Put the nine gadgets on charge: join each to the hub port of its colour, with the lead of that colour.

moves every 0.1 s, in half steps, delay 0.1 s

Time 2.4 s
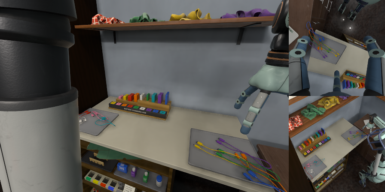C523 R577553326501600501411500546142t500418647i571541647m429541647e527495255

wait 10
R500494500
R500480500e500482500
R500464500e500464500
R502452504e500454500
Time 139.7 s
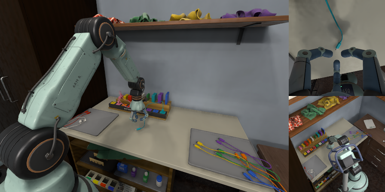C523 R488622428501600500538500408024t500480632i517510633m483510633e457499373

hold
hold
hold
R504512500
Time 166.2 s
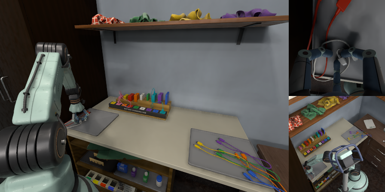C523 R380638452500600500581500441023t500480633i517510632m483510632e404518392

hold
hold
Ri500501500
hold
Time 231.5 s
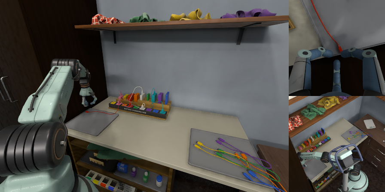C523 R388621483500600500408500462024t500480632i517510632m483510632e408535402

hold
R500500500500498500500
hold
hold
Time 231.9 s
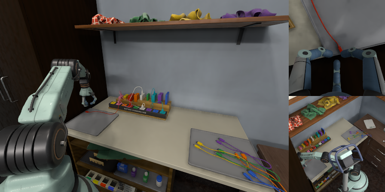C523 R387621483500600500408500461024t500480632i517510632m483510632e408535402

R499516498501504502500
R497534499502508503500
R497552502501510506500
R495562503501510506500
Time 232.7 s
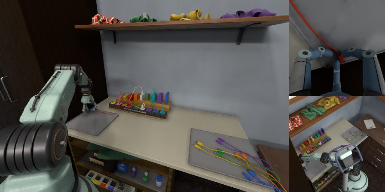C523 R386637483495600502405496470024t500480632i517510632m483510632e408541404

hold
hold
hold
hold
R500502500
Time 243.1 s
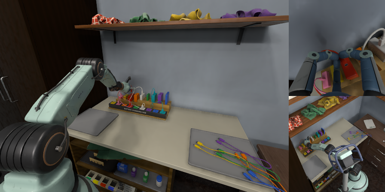C523 R469602528545539580531577445003t500497632i512507632m490506631e435534403

hold
hold
hold
R499500498
R498506497
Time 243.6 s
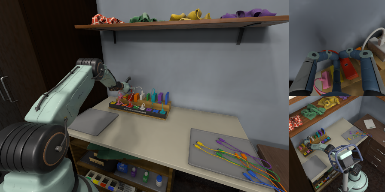C523 R469602528546539580531577445003t500497632i512507632m490506631e435535403

R499510498
R499512503
R500510504
R499508503
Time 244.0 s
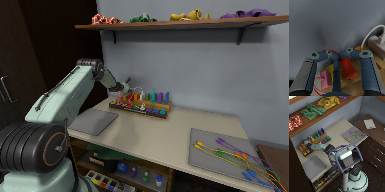C523 R469604528546539580531577445003t500497632i512507632m490506631e435536403

R501506502
R501506502
R501506502
R499506503
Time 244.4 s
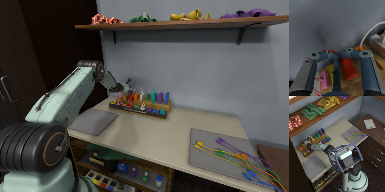C523 R469606528546539580531577445003t500497632i512507632m490506631e435537404

R499506503
R499506503
R499506503
R501506502
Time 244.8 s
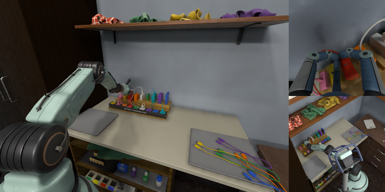C523 R469607529546539580531577445003t500497632i512507632m490506631e435539404

R501506502
hold
hold
hold
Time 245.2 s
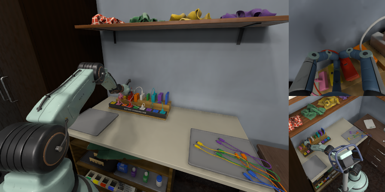C523 R469608529546539580531577445003t500497632i512507632m490506631e435540405

R500502500
R499504503
R499506503
R499508503
R500500500
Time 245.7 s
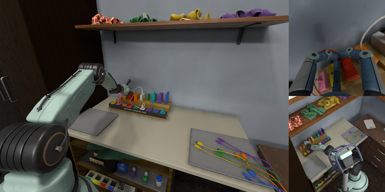C523 R469608530546539580531577445004t500496632i513506632m490505631e435540405

hold
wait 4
R500502500
R500506500
R499508498
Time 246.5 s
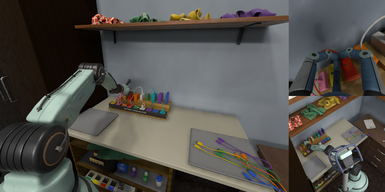C523 R469608530546539580531577445003t500497632i513506632m490505631e435540405

R499510494498498501500
R499512491498498504500
R500514488492496507500
R498514489489494509500m503499498
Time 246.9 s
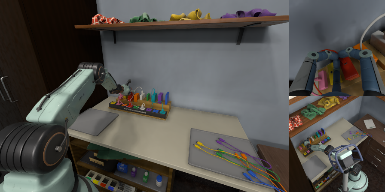C523 R469609529545540580531577444004t500496632i514505632m490505631e435540405

R499514491488492512500
R499516494488492512500
R500518496490492511500t500506497i491500496m504499498
R501518497491492512500t500507496i490500495m505498497
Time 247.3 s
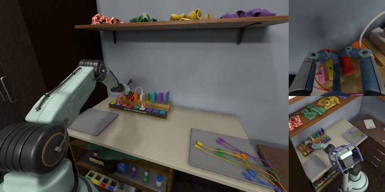C523 R469610527538548579529575441005t500495633i515503632m490505631e437536403

R501518497494494509500
Rt500508495i488500494m506498496
hold
hold
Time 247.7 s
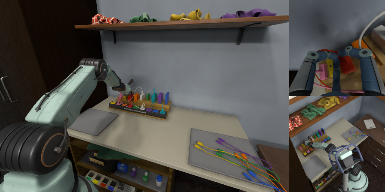C523 R468610527532552579527575439005t500495633i515502632m491504631e439535403

Rt500510493i486498492m507497494
R500520500m508497494
R500526500t500511493i485498491m509497494
R502530499t500511492i484497490m509497493
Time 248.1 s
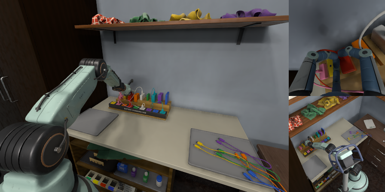C523 R468610527532552579527575439004t500495633i515502632m491503630e439535403

R502534499t500512492m510496493
R502538499t500512491i483497489m510496492
R502542499
R502548499t500514490i482497488m511496491
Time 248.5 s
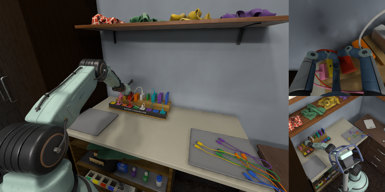C523 R468610527532552579528575440005t500494633i515501632m491503630e439536403

R502550499
R502554499t500516490i480497488m512496491
R501506506500500500500t500517489i480497487m513496490
Rt500518489i479497486
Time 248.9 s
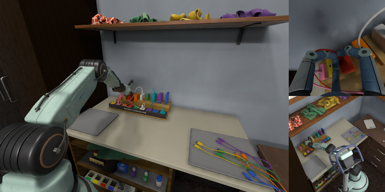C523 R468611527533551580528575441006t500492633i515500632m491501629e439536403

R503508505498500501500t500516489i479496485m514495489
Rt500515489i479493484m514494487
R503512501i478493484m515493486
Rt500515488i477492483m516492485
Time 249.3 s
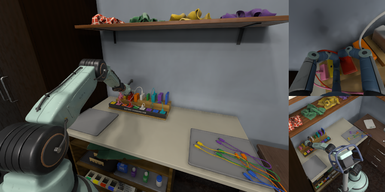C523 R468610527532551580528575441001t500497632i514503632m492503631e439536403

R501502502500500500500
hold
hold
R502504499
R500500500500500500500
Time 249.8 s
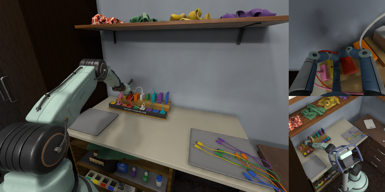C523 R468610528532551580528576441000t500498631i514504632m493503631e439535403

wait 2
Rt500515488i477490482m516492484
hold
Rt500512489i478491483m515492485
Rt500502495i486495491m507496492
Rt500489500i497501498m497502499
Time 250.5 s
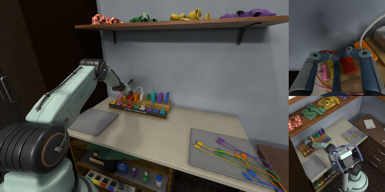C523 R468609528532550580528576441000t500499632i514505632m493504631e439535403

Rt500484501i501504500m492505501
Rt500484502i502505501
Rt500487502i502506501m494505502
Rt500491501
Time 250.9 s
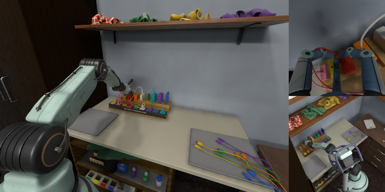C523 R468609528532550580528576441016t500483632i515506632m486507632e439535403

Ri501505501
R502506499t500498500i501505502
R501508495498500501500
R500508488t500502500i500505502
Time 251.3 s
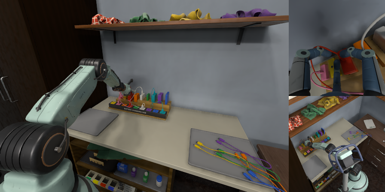C523 R468609528532550580528576441023t500477633i516507632m484509633e439535403

R494498483t500501499i499505501m501499499
R491488477t500506497i493500497m506496496
R489480474t500509495i488495492m511493492
R489476474t500511495i487492491m513493492
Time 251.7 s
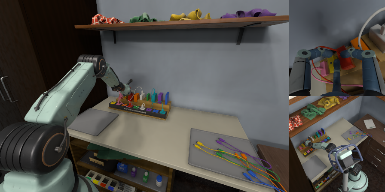C523 R467608523532551580528575440017t500481631i514509631m487507630e438531401

R492480479t500507497i491494495m508495495
R494490487t500496504i508504506m492505506
R497496495
hold
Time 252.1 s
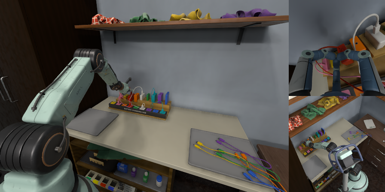C523 R465604520532551580528575440007t500486630i510505629m491504629e438524398

hold
hold
R497492490497500499500
R492482479
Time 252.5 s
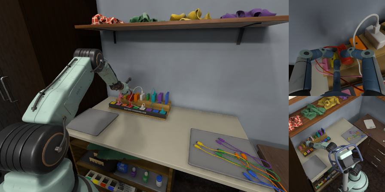C523 R465604519532551580528575440019t500483632i515508632m485508632e438524398

R485472464496496500500
R482468450491490501500
R478464434485482502500
R477468420479476504500
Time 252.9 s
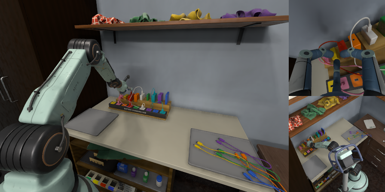C523 R461598510528555578531572438019t500483632i515509632m485508632e437515393

R477474411474468504500
R476482407472462503500
R476488402472458503500
R476490402470460504500
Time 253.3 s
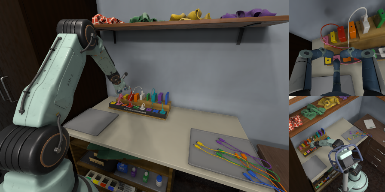C523 R455593491508570571546561435019t500483632i515509633m485508632e439499380

R477490411472462503500
R479492419469466500500
R479492426467470492500
R481492434466476486500
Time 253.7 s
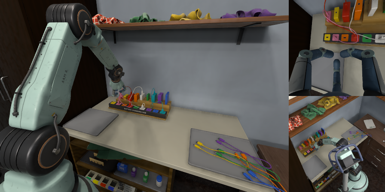C523 R449591472491583555563547438019t500483632i515509633m485508632e440490369

R483492445468480482500
R486494454474484481500
R490496468481490484500
R493496481486494488500
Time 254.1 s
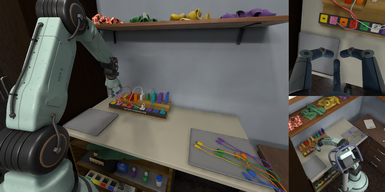C523 R446590460497593536576525440019t500483632i515509633m485508632e437487364

R498498492
hold
hold
B500498500
B501492500
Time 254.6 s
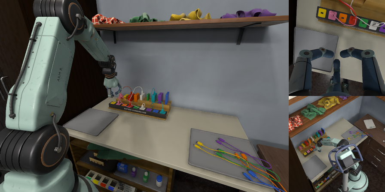C523 R446589458500595531578520440019t500483632i515509633m485508632e436487364

R502500499 B501483500
B501476500
B502472500
B502472500
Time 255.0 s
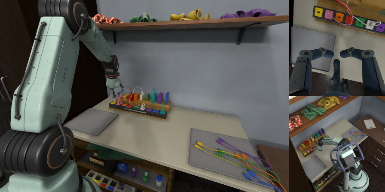C523 R452589456500595531578520440019t500483632i516509633m485508632e442487362

B502476500
B501483500
B501492500
hold
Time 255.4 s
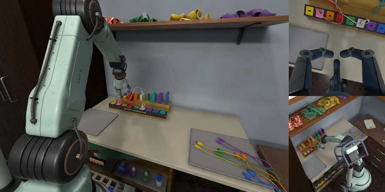C523 R462589453500595531578520441019t500483632i515509633m485508632e452487359

hold
hold
hold
hold
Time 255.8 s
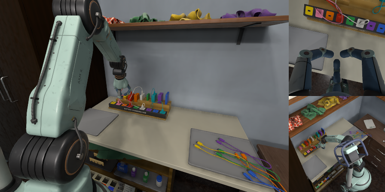C523 R462589453500595531578520440019t500483632i515509633m485508632e452487359

hold
hold
R509502495498504501500t500498500i502501500m498502500
R521504488497506502500
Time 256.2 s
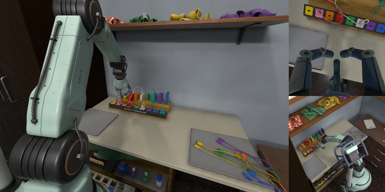C523 R462589453500595531578520440019t500483632i515509633m485508632e452487359

R534506482496512500500
R547506477494516501500
R562510467490522503500
R577514458489528505500
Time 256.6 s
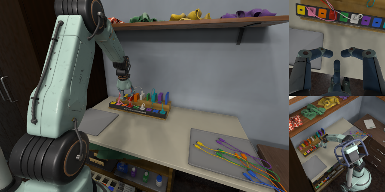C523 R469590449501596528572519434023t500481632i517510633m483510632e454487358

R589516451487532506500
R597516448487536506500
R599516447487538506500
R602518445487540506500
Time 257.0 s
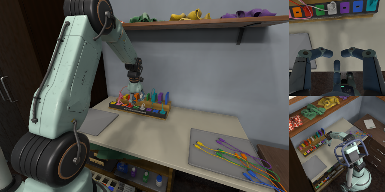C523 R488594439502598519554515417023t500481632i517510633m483510632e461487357

R601518446489538505500
R601518446489538505500
R601518443489538505500
R602518445490538503500
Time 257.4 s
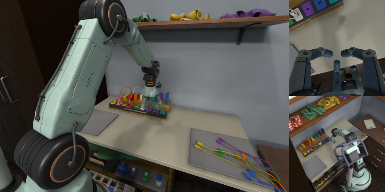C523 R510598426502599510526509404023t500481632i517510633m483510632e471490357

R601518446492538502500
R601518446492538502500
R600518444492538502500
R600518444495536503500
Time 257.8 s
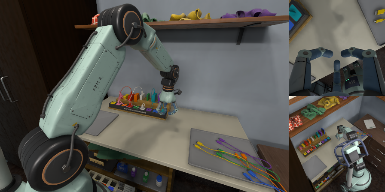C523 R533602414500600503497503400023t500481632i517510633m483510632e482495357

R601516446495536503500
R601518446496536500500
R601518446497534499500
R601518443497534499500
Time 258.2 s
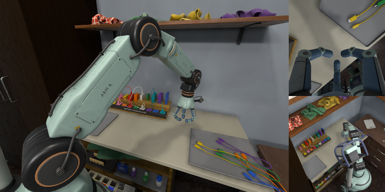C523 R555605401498600500470499405023t500481632i517510633m483510632e495503355

R598520445497532499500
R594522448499530498500
R588526452501526497500
R582530455501522497500
